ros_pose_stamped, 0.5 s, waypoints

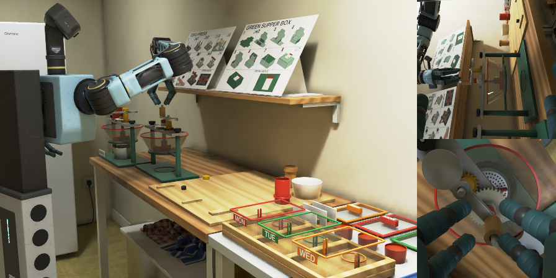R 446 -112 303, -5 -3 -100, -48 88 0, 23, tips 18 -21 131, 19 19 130, -19 19 130, -19 -19 130. L 164 237 155, 21 -98 3, 3 -3 -100, 112, tips 19 66 131, 19 -66 131, -19 -66 131, -19 66 131. Base. Camera -824 -1454 448, 75 65 -16, 65 -76 -1
right_pose: {position: {x: 0.4455, y: -0.1122, z: 0.3026}, orientation: {x: 0.248, y: -0.968, z: 0.007, w: 0.029}}
right_gripper: {position: 0.0233}
right_thumb: {thumb_x: 0.0184, thumb_y: -0.0207, thumb_z: 0.1306}
right_index: {index_x: 0.0186, index_y: 0.0188, index_z: 0.1303}
right_middle: {middle_x: -0.0186, middle_y: 0.0188, middle_z: 0.1303}
right_ring: {ring_x: -0.0186, ring_y: -0.0188, ring_z: 0.1301}
left_pose: {position: {x: 0.1640, y: 0.2369, z: 0.1546}, orientation: {x: -0.065, y: 0.692, z: -0.714, w: 0.085}}
left_gripper: {position: 0.1117}
left_thumb: {thumb_x: 0.0186, thumb_y: 0.0661, thumb_z: 0.1310}
left_index: {index_x: 0.0186, index_y: -0.0661, index_z: 0.1311}
left_middle: {middle_x: -0.0186, middle_y: -0.0661, middle_z: 0.1311}
left_ring: {ring_x: -0.0186, ring_y: 0.0661, ring_z: 0.1310}
base: {forward: 0.0000, left: 0.0000, turn_left: 0.000}

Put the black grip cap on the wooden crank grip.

right_pose: {position: {x: 0.3356, y: -0.2601, z: 0.2027}, orientation: {x: -0.012, y: -0.986, z: -0.001, w: 0.164}}
right_gripper: {position: 0.0293}
right_thumb: {thumb_x: 0.0184, thumb_y: -0.0226, thumb_z: 0.1316}
right_index: {index_x: 0.0186, index_y: 0.0231, index_z: 0.1315}
right_middle: {middle_x: -0.0186, middle_y: 0.0230, middle_z: 0.1315}
right_ring: {ring_x: -0.0186, ring_y: -0.0230, ring_z: 0.1314}
left_pose: {position: {x: 0.1641, y: 0.2360, z: 0.1548}, orientation: {x: -0.065, y: 0.693, z: -0.713, w: 0.085}}
base: {forward: 0.0000, left: -0.0001, turn_left: 0.000}
